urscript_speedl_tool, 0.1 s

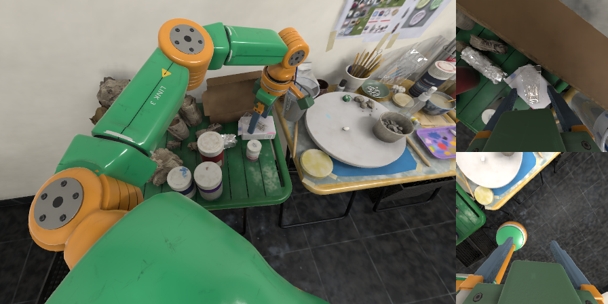R 376 215 23, 0 100 0, 81 0 -58, 80. L 87 431 365, -12 99 7, 60 1 80, 64. Camera 1164, 0 85 52, 100 0 0

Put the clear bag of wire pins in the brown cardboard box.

speedl(in_tool([0.000, 0.000, 0.000, 0.00, 0.00, 0.00]), a=5) # right
rq_move(0) # right
speedl(in_tool([0.000, 0.003, 0.005, -0.04, -0.06, -0.01]), a=5) # left
rq_move(64) # left
